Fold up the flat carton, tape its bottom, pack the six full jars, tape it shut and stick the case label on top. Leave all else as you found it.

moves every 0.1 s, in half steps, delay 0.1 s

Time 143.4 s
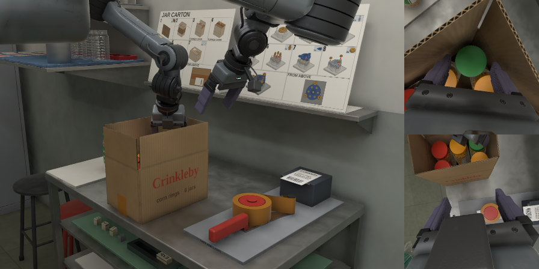C515 R505552508463585538571500570094e543494409 L473585555501591542600500499079e420477554

L499396487500500500511e510392494
L490408502500504500500e494408500
L479428517499508503500
L455462538499516503500
L439488556500524500500
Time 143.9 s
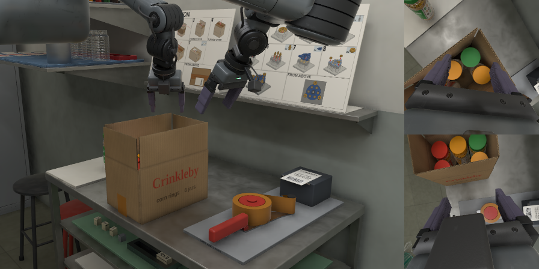C515 R505552508463585538571500570094e543494409 L469561555503591542600500494088e413456558

L428502565500528500500
L428504565500530500500
L427506563500530500500e371504543
L428506565500530500500e360528537
L426508566500530500500e352538525
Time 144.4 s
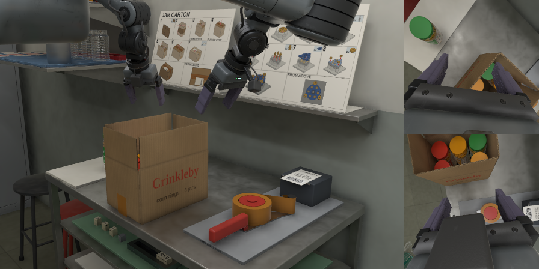C515 R505552508463585538571500570094e543494409 L449561573514591540594500467090e380457570

L427510563500530500500e352542510
L429518563500528500500
L432528561500528500500e386534487
L435540558500526500500e402540483
L436550555500526500500e421534481
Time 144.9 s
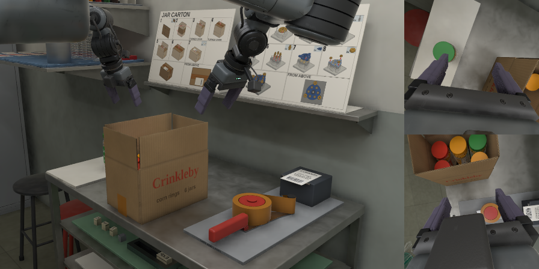C515 R505553508463585538571500570094e543494409 L432565589523591535583500445090e351465570

L440554553502526499500e437530479
L445552549502524499500e453530481
L465532530500514500500e471520488
Le492506497
hold
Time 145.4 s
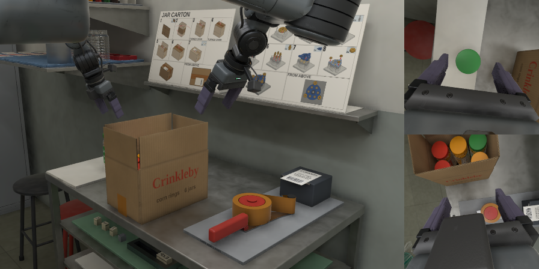C515 R505552508463585538571500570094e543494409 L417578602530591529570500429090e335473566

hold
hold
L500500500
L500518500
L500548500
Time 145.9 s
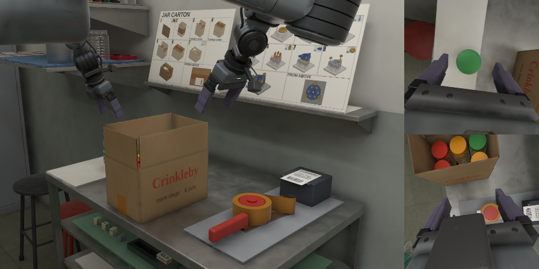C515 R505552508463585538571500570094e543494409 L417578602530591530570500429090e335473566

L499568498
L499568498
L499560498
L500554500
L500540500
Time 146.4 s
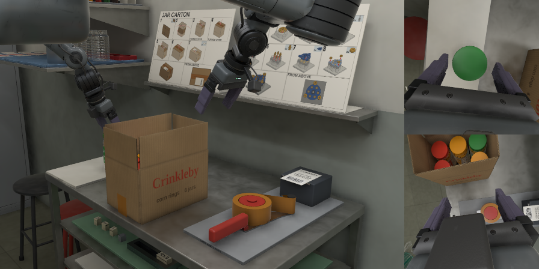C515 R505552508463585538571500570094e543494409 L417597602530591529570500429090e343481568

L500518500
hold
hold
L500498500500500500477
hold
hold
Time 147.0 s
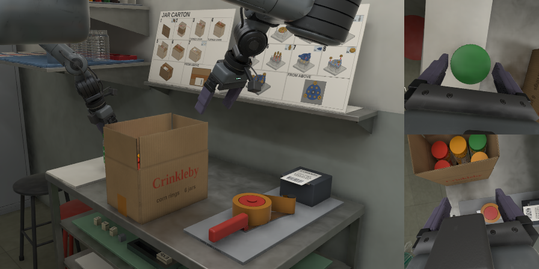C515 R505552508463585538571500570094e543494409 L417599602530591529570500429090e344483568

hold
hold
hold
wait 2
L500476500500504500492
L500434500500510500500
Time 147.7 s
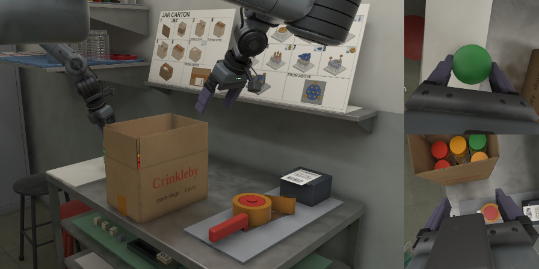C515 R505552508463585538571500570094e543494409 L417599602530591529570500429072e344483568

L499406503500514500500
L501398502500516500500
L502398499500516500500
L502400499500516500500
L507406491500518500500
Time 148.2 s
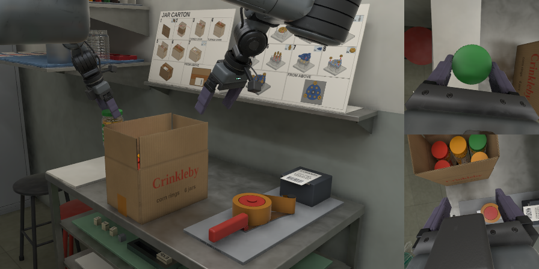C515 R505552508463585538571500570094e543494409 L417573602534591525559500420072e330471563

L517414478500518500500
L529426462500520500500e497476497
L543438443498522501500e510474504
L550446433498522501500
L552448428500522500500
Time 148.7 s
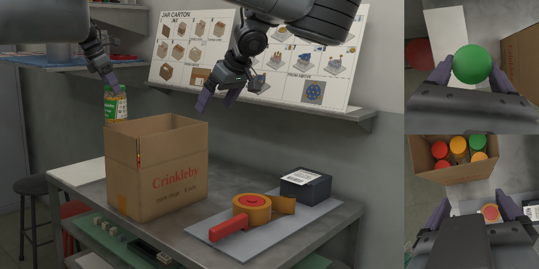C515 R505553508463585538571500570094e543494409 L424552591538591518543500410072e330465563

L552448428500522500500
L552448428500522500500
L552452428500522500500
L554458427500522500500e546474516
L555470425497522499500e554470514
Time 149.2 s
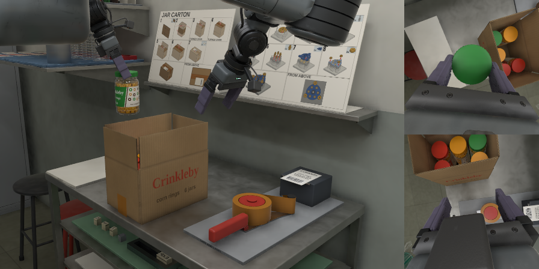C515 R505552508463585538571500570094e543494409 L439538571541591510523501403072e340459567

L558484421497520499500
L559494419500518500500
L561500418500516500500
L561502418500516500500
L561502418499518498500
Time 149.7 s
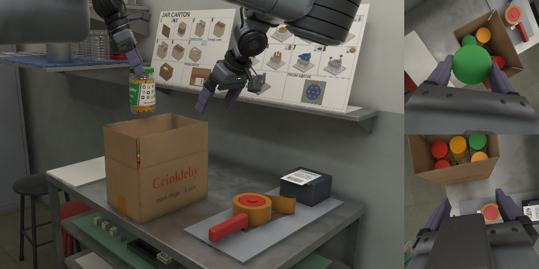C515 R505553508463585538571500570094e543494409 L454535551542591503507500400072e356455570

L558502417499518498500e589490500
L559500419500518500500e593486494
L545500438500512500500e572490491
L520500470
L503500497500502500500
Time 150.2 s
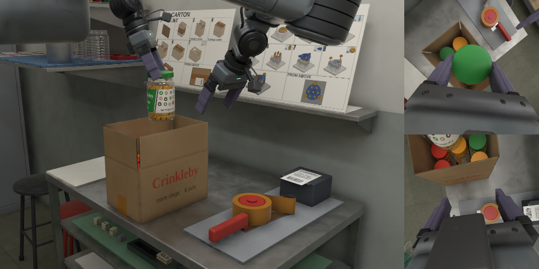C515 R505553507463585538571500570094e543494409 L470535529542591496491500400072e380452569

L499500503
hold
L500522500499500498500
L502564499498498496500
L502596499496498495500
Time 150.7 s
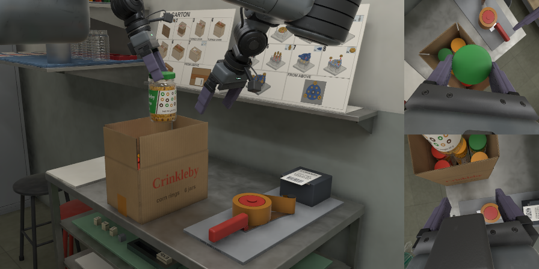C515 R505552508463585538571500570094e543494409 L470537529542591496490500400072e380453570

L501604497490500491500
L500606500490500491500e483574505
L498608501
L503606497502500499500
L508606492507500506500
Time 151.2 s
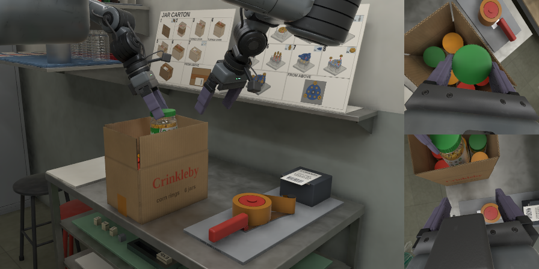C515 R505553508463585538571500570094e543494409 L470566528547588491491494401072e379473571

L509606490508500508500
L510604492507500506500e547556478
L504590494506500504500
L502566499
L498542501
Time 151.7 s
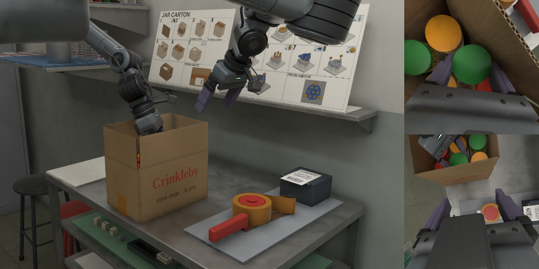C515 R505552508463585538571500570094e543494409 L472594526542591496491500400072e391490566

L498522501
L500510500500500500510
L500502500500500500507
L500500500
hold
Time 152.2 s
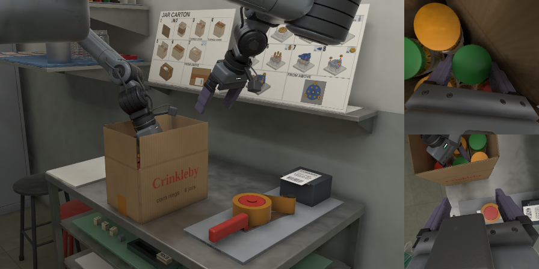C515 R505552508463585538571500570094e543494409 L472601526542591496491500400072e391494565

hold
hold
hold
hold
R518506523505508502500 L498466501
R536510545509518507500 L497430503
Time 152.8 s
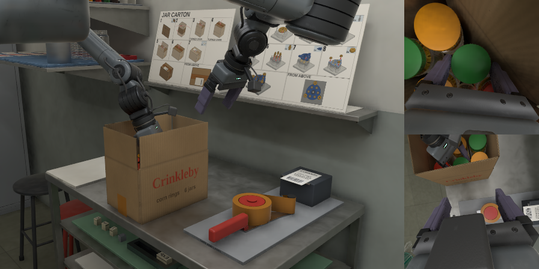C515 R507553509463584540573499568094e543494409 L472598526542591496491500400079e391492566

R543512556512520508500 L495408509
R542512554511520506500 L491400510e478432520
R541512552511520506500 L490394508
R542510554514520507500 L492398508500500500491
R544510553514520507500 L494416502499496498500
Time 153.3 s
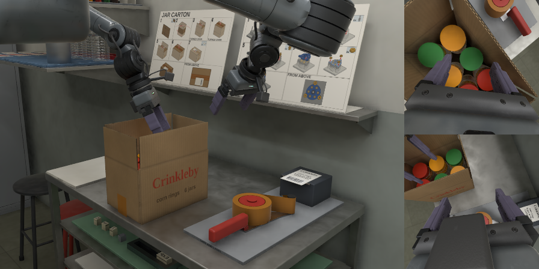C515 R517556523466577554584499555094e542498411 L470573528543590496491500400079e386478570

R541512552511520506500 L496438495500492494500
R543512551511520506500 L494468490501488487500
R543512551512520508500 L490492487502482480500
R543512551512520508500 L489502483503478475500
R540510548511518506500 L489502485503478475500
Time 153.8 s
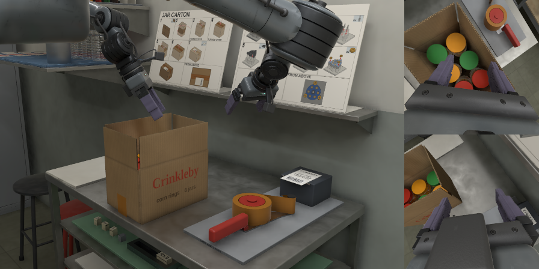C515 R529559538472568568593500538094e539504416 L468562526554584503503501400070e378473571

R525506529507512501500 L488504488503480475500e464536498
L487504486503480475500
L487502484501480476500
L487502486501480478500e459558489
L491500495503486486500e472544490
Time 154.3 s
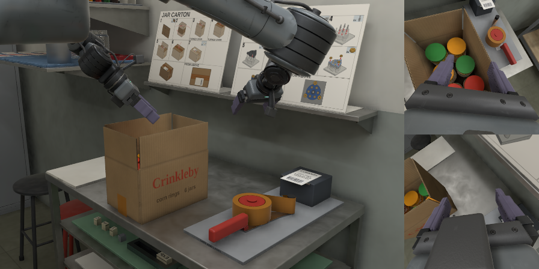C515 R534560543476564573595500531094e538506419 L464562522570570517523500403070e368485571

hold
hold
hold
hold
L500500500
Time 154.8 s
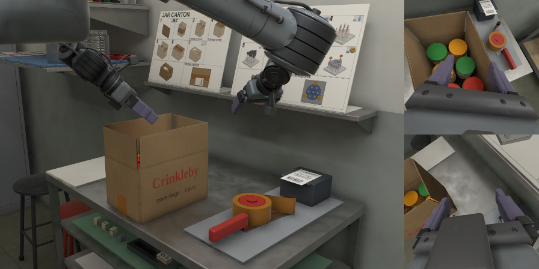C515 R534560543476564573595500531094e538506419 L464562522572567520527500404070e365490569

R501498502
hold
hold
R502500499
hold
R500500500
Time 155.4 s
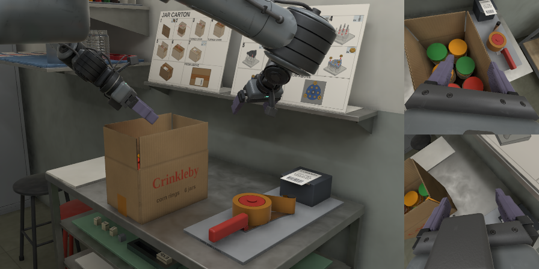C515 R534560543476564573595500531094e538506419 L463562522572567520527500404070e365490569

B499499502
B495494512
B489488526
B484481540
B480475552
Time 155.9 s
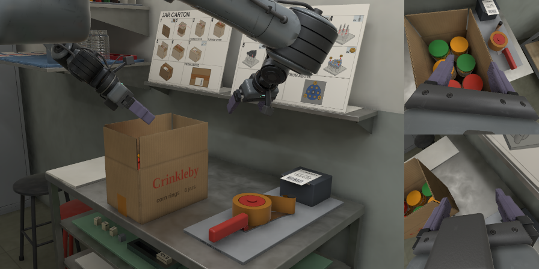C515 R527560546471564571593500538094e540506422 L458562520570567525534500406070e356490559

B476470562
B474468568
B473467569
B474468567
B476470562
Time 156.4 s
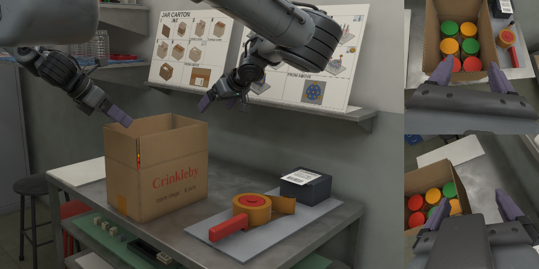C515 R505560550456564562581500558094e545506432 L444562509562567541555500416070e337490529

B479475553
B484480542
B489487529
B495494514
hold
